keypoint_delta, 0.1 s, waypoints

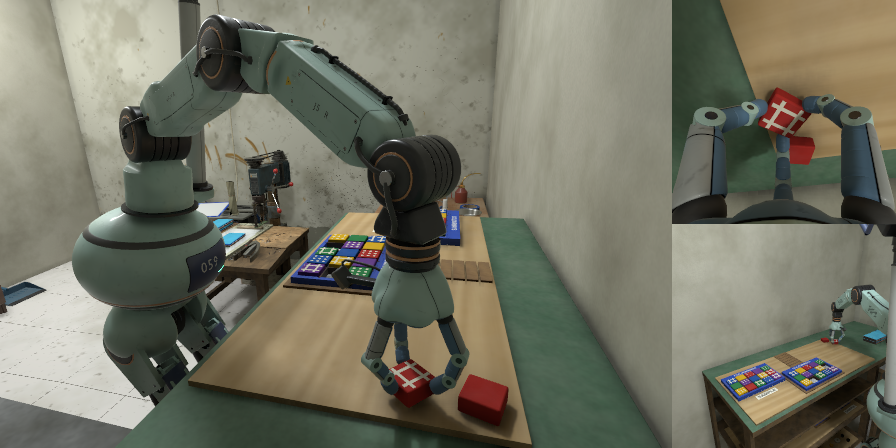R 77 318 395, -1 100 0, 85 0 53, 47, tips 0 -29 145, 29 15 146, -29 15 146. Base. Camera 366, -1 29 96, 100 5 0

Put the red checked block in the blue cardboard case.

R499483502514500509488499494t500512496i480490492m520491492 B500500500
